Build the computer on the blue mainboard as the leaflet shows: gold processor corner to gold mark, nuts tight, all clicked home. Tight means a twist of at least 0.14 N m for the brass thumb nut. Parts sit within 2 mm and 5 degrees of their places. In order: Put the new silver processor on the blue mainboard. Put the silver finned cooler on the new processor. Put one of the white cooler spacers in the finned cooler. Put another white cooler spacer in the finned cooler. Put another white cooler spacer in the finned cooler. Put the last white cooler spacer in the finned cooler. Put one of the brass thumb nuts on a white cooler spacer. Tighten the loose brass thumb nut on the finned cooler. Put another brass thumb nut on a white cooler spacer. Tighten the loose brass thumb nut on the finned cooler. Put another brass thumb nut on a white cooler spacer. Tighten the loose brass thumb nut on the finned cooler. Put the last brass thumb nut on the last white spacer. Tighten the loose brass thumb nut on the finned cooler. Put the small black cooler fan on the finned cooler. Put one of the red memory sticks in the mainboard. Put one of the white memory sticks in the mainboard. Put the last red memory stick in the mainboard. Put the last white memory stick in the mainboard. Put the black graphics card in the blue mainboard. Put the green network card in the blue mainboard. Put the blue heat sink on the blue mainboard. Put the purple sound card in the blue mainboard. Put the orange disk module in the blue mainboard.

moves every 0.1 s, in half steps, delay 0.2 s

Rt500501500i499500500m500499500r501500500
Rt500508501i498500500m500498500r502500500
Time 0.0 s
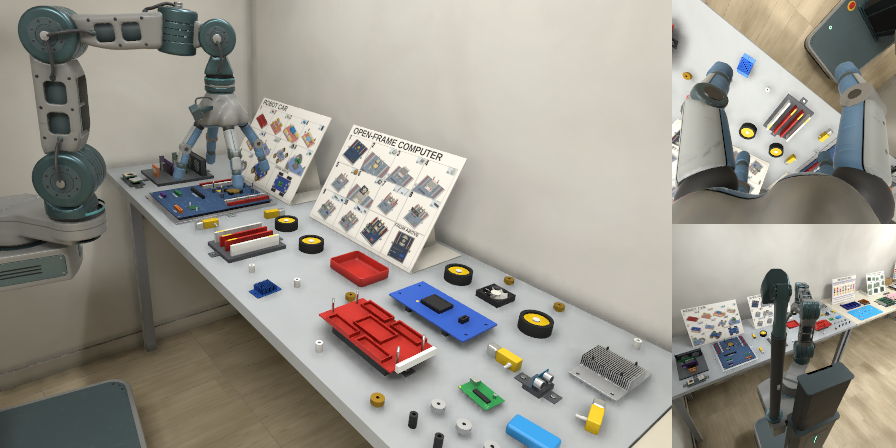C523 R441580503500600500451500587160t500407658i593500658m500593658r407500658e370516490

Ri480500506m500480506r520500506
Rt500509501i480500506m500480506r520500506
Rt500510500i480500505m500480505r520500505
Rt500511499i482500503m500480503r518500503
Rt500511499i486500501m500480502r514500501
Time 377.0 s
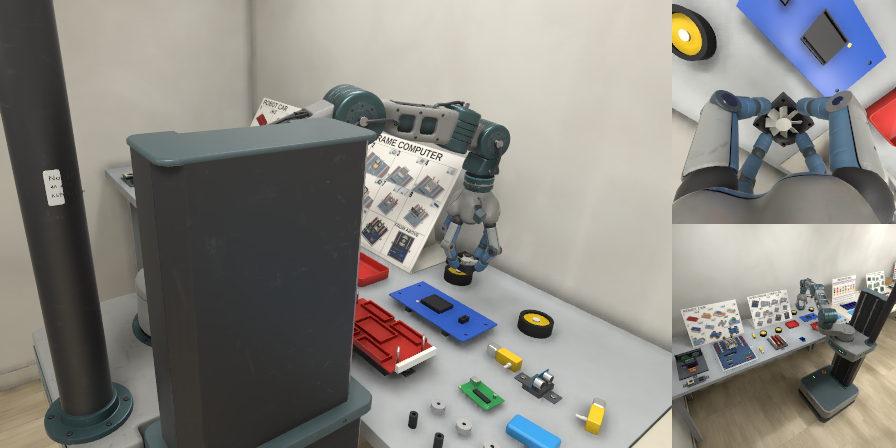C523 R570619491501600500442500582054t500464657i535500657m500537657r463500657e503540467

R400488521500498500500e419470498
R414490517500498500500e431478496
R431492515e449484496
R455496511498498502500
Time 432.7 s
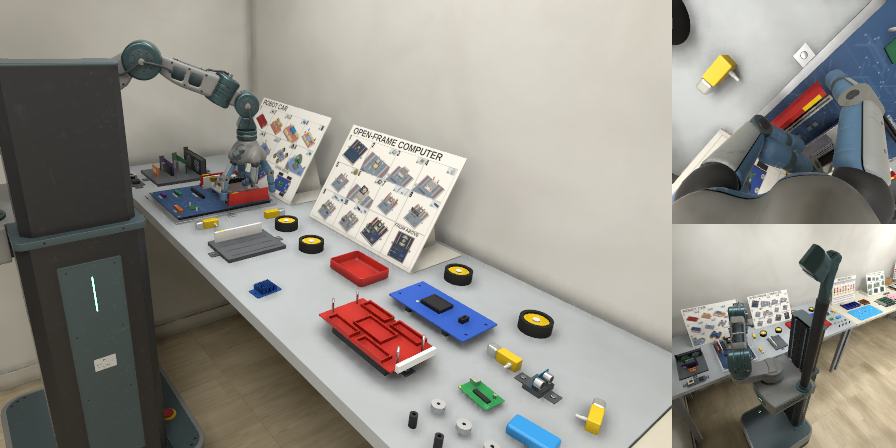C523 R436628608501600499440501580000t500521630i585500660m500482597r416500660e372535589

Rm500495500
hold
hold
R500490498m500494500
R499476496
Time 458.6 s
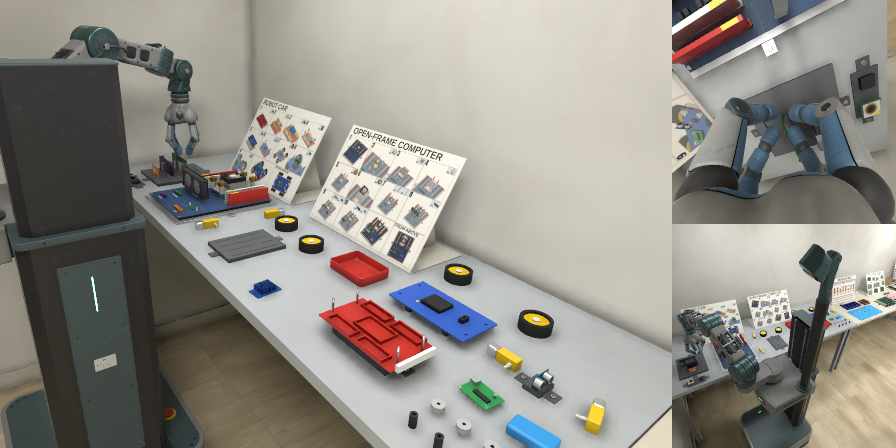C523 R369615671501600499409501542025t500478657i522500657m500522657r478500657e332532613

R484506541500472502500
R490504526500482502500
R494500513502490500500
R497500505
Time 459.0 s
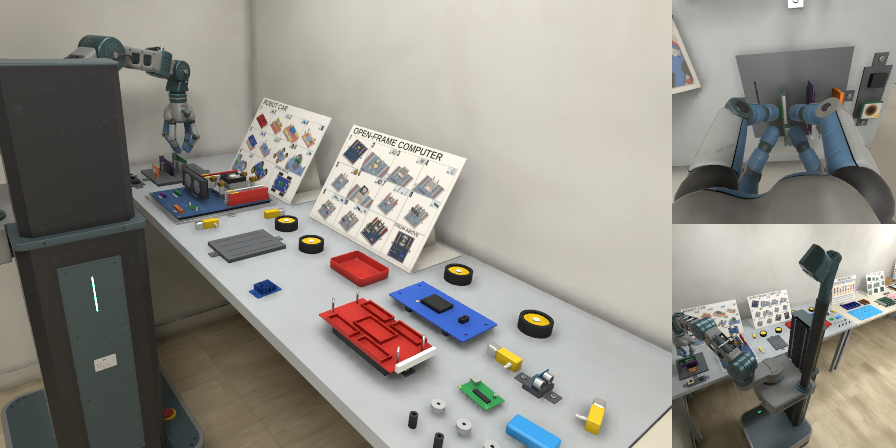C523 R364616682500600499401500517025t500478657i522500657m500522657r478500657e333536619

R498500502
R500500502500500500500
R500500500
hold
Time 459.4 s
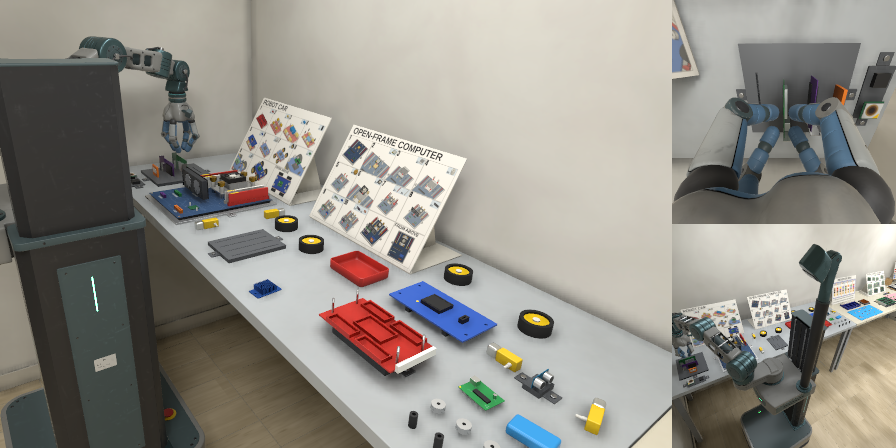C523 R364616683500600500401500514025t500478657i522500657m500522657r478500657e333536620

hold
R500510500
R500522500
R498536500
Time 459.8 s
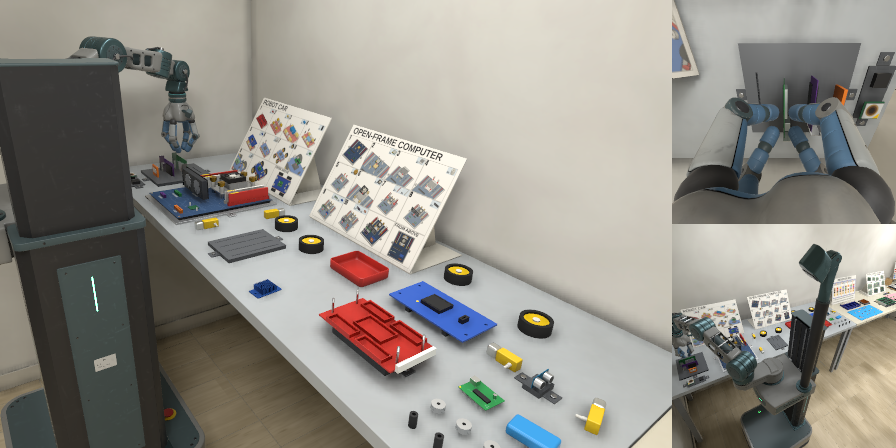C523 R364617683500600500401501514025t500478657i522500657m500522657r478500657e333536620

R498542500500500502500
R500534500
R502520500
R500508498
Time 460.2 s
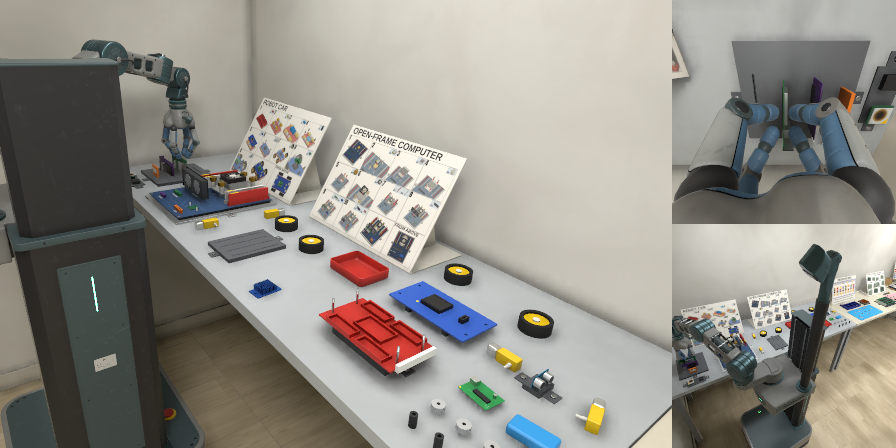C523 R363624683500600499401500514026t500478657i522500657m500522657r478500657e334539621

R500504498
hold
hold
hold
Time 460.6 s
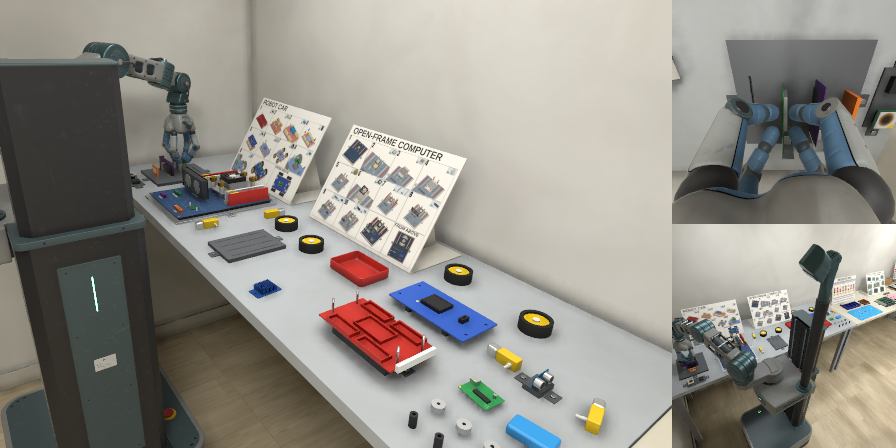C523 R363626683500600500401500514026t500478657i522500657m500522657r478500657e334540621

Rt500505500i496500500m500495500r504500500
hold
Rt500505500i496500500m500495500r505500500
Rt500505500i495500500m500495500r505500500
Rt500505500m500495500r505500500
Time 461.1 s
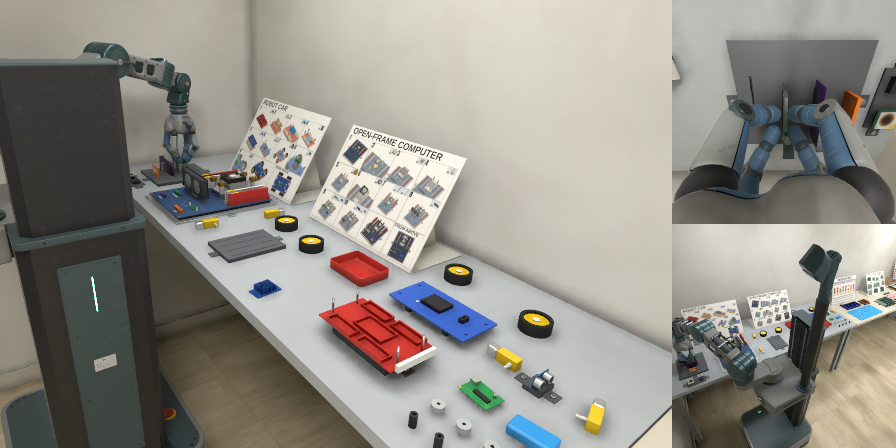C523 R363626683500600500401500514017t500482658i519500657m500518657r481500657e334540621

Rt500505500i495500500m500495500r505500500
Rt500505500i495500500m500495500r505500500
Rt500506500i495500500m500495500r505500500
Rt500500499i498500500m500499499r503500500
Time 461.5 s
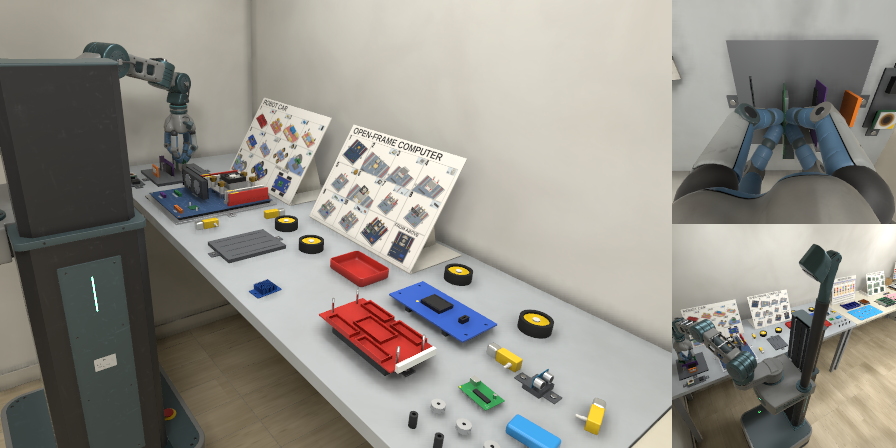C523 R363626683500600500401500514008t500487658i515500657m500514658r486500657e334540621

Rt500512493i483500490m500481489r517500490
Rt500523483i467500475m500466474r533500475
Rt500531477i457500462m500456461r542500462
R502498502i461500465
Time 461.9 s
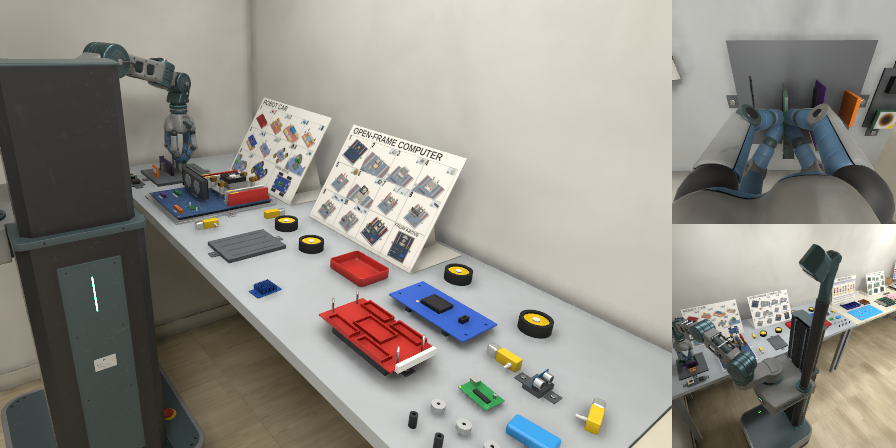C523 R363626683499600500401499514004t500489657i511500656m500512658r489500657e334540621

R502488502t500528480i462500467r540500465
R504472501
R504448497
R498430488i462500467m500460464e489472481
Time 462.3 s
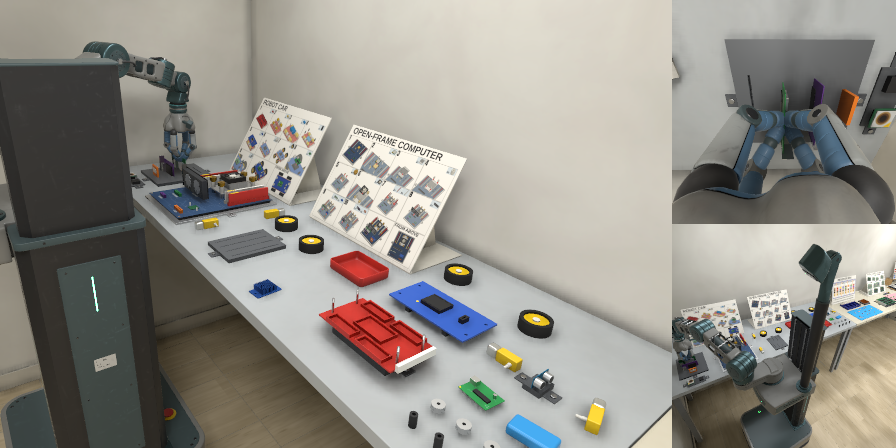C523 R363624683499600499401499514000t500491656i510500656m500510656r490500656e334538621

R493432465
R492444436
R496464406
R500482383
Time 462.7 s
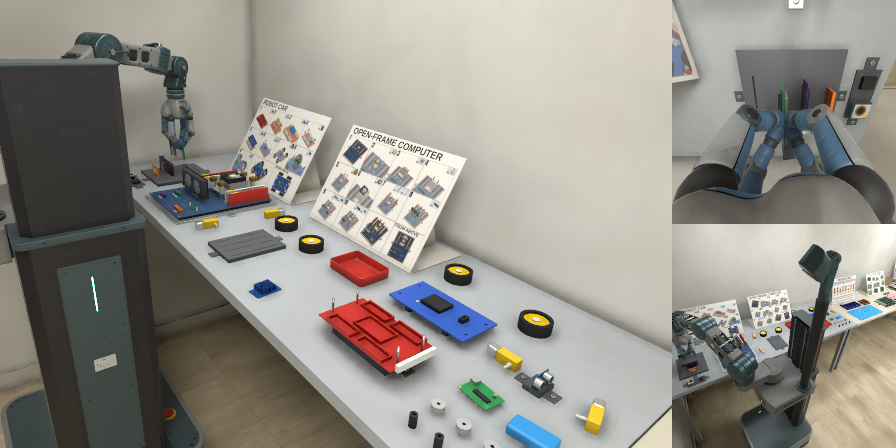C523 R363612678500600500401500514000t500491656i510500656m500510656r490500656e332533616

R507498373
R517508372
R532514376
R540516379
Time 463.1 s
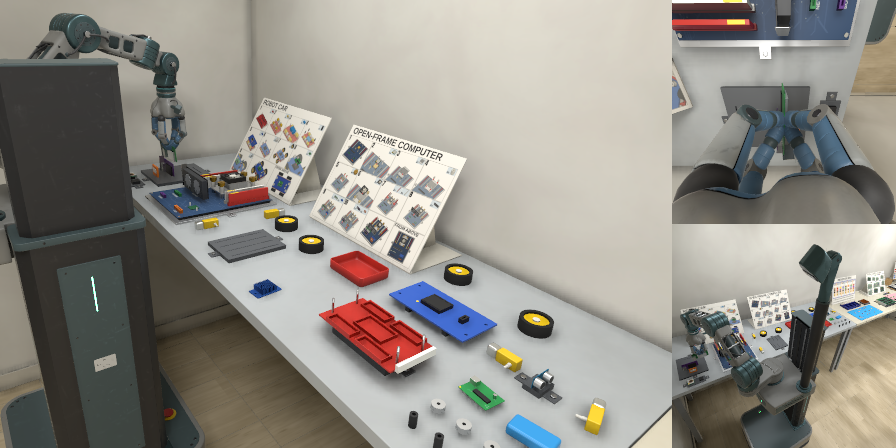C523 R364609650500600501401499514000t500491656i510500656m500510656r490500656e325519594

R548518388e510488444
R551520399
R544524420
R536526444
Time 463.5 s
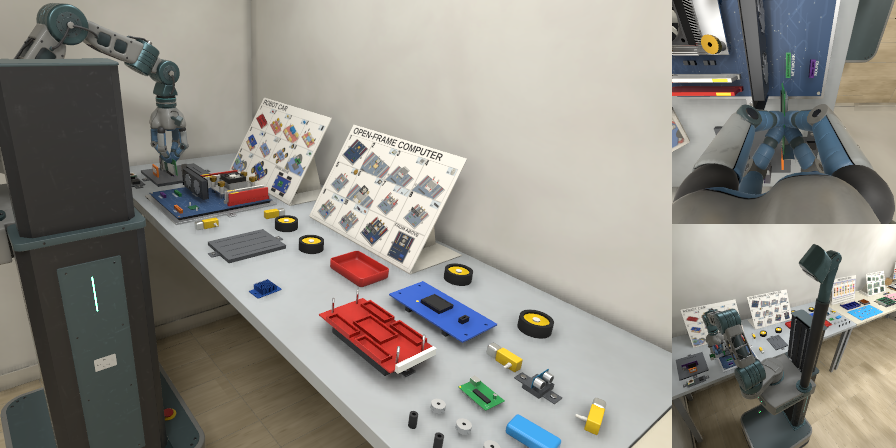C523 R372612628499600501401499514000t500491656i510500656m500510656r490500656e326515584

R521520468
R510512484
R503508493
hold
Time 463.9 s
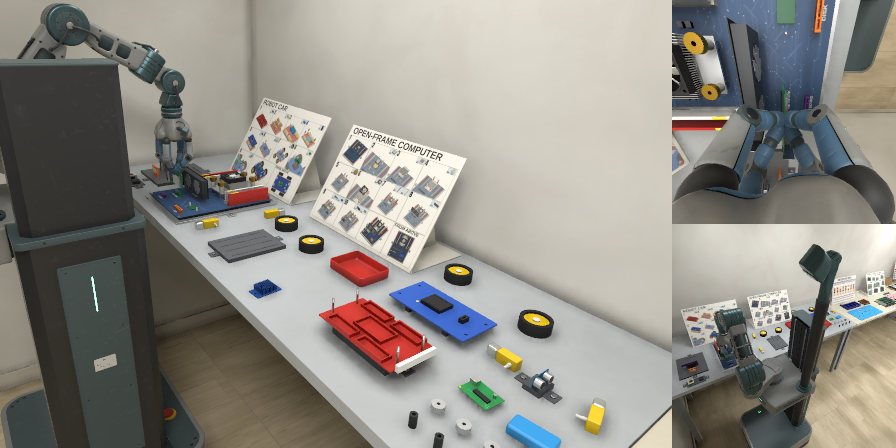C523 R379617617499600500401499514000t500491656i510500656m500510656r490500656e329515579

R502500500
hold
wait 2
R500502502497498507500
R502506502494498513500
